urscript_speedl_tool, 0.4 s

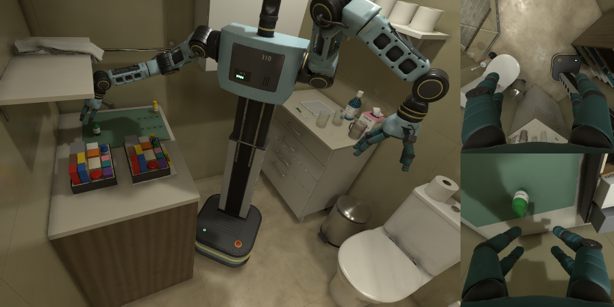R -616 719 1037, -46 88 -7, 15 0 -99, 47, tips 18 -31 131, 19 32 132, -19 31 131, -19 -31 131. L 496 401 539, 0 100 0, -94 0 35, 112, tips 19 66 131, 19 -66 131, -19 -66 131, -19 66 131. Base. Camera 863, 8 64 77, 99 -13 0

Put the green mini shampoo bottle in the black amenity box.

speedl(in_tool([0.006, -0.054, 0.028, 0.01, 0.01, 0.05]), a=5) # right
rq_move(148) # right
set_thumb([0.000, 0.000, 0.000]) # right
set_index([0.000, 0.000, 0.000]) # right
set_middle([0.000, 0.000, 0.000]) # right
set_ring([0.000, 0.000, 0.000]) # right
speedl(in_tool([0.000, 0.001, 0.000, 0.00, 0.00, 0.00]), a=5) # left
rq_move(0) # left
set_thumb([0.000, 0.000, 0.000]) # left
set_index([0.000, 0.000, 0.000]) # left
set_middle([0.000, 0.000, 0.000]) # left
set_ring([0.000, 0.000, 0.000]) # left
set_base([0.000, 0.000, 0.000])
